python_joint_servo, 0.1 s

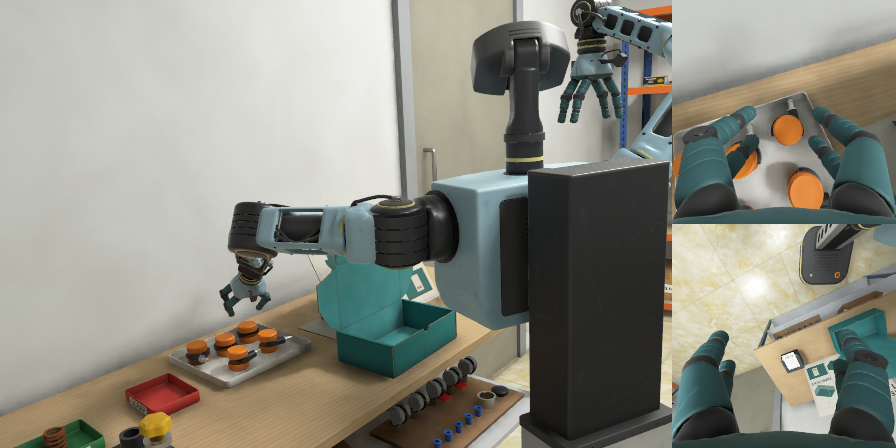R joints 21 142 8 92 -35 115 98, 285 -380 540, 0 0 -100, 0 100 0, 112, tips 19 -66 131, 19 66 131, -19 66 131, -19 -66 131. L joints 93 45 -119 66 -108 28 -46, 711 366 115, 69 4 -72, 7 -100 1, 58, tips 19 37 131, 19 -37 131, -19 -37 131, -19 37 131. Torso joints 710. Base. Camera -727 651 607, 91 -36 -20, -38 -92 -7
right.servo_j([0.375, 2.474, 0.147, 1.600, -0.607, 2.009, 1.717])
right.gripper.move(0.112)
right.move_thumb(0.019, -0.066, 0.131)
right.move_index(0.019, 0.066, 0.131)
right.move_middle(-0.019, 0.066, 0.131)
right.move_ring(-0.019, -0.066, 0.131)
left.servo_j([1.617, 0.789, -2.084, 1.149, -1.880, 0.481, -0.798])
left.gripper.move(0.058)
left.move_thumb(0.019, 0.037, 0.131)
left.move_index(0.019, -0.037, 0.131)
left.move_middle(-0.019, -0.037, 0.131)
left.move_ring(-0.019, 0.037, 0.131)
torso.move(0.710)
base.move(0.000, 0.000, 0.000)

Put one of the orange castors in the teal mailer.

right.servo_j([0.377, 2.474, 0.147, 1.601, -0.606, 2.010, 1.718])
left.servo_j([1.564, 0.697, -2.072, 1.029, -1.940, 0.454, -0.705])
left.move_middle(-0.019, -0.036, 0.131)
